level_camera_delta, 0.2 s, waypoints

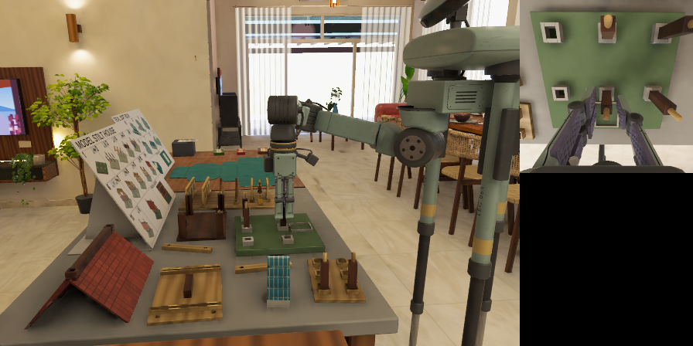R 52 314 886, -1 100 0, -8 0 100, 28. Base. Camera 384, 0 24 97, 100 2 0

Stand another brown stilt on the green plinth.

R500481500500500500503 B500500500
